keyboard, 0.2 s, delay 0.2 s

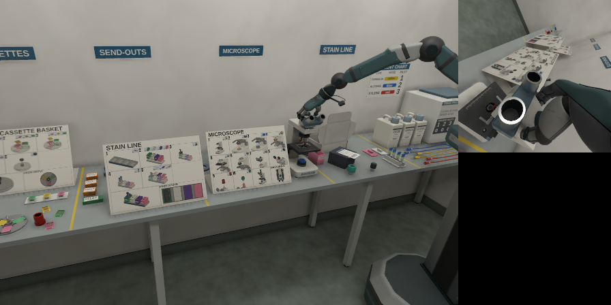R 420 483 1444, 3 88 48, -97 14 -20, 52, tips 11 14 124, 22 80 125, 5 81 125. Base. Camera 796, 1 43 90, 100 -3 0

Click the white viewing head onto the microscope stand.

> f2 k1 e1 x15
